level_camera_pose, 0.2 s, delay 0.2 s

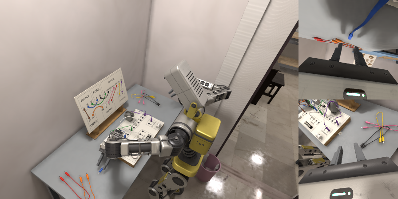R 301 943 1242, -71 66 -26, -34 0 94, 36. L -170 1071 614, -37 62 -69, 88 0 -47, 36. Base. Camera 1960, 8 63 77, 99 -12 0
R575736561429566474466500594036 L458768404463562431588500453036 B500500500

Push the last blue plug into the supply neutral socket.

L457772404463562431588500453021
